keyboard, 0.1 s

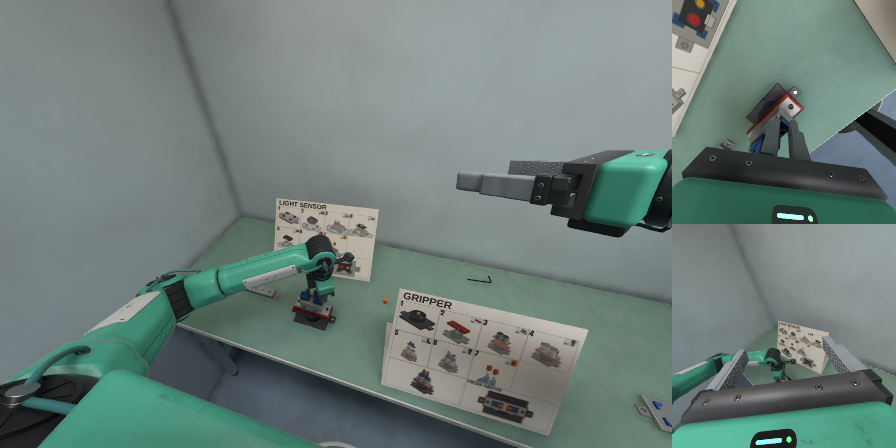R 201 131 255, -51 32 80, 86 11 51, 110. L -43 645 410, -1 100 0, 29 0 -96, 14. Base. Head 15 40. Camera 1637, 0 64 77, 100 0 0

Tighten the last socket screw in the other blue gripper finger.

-
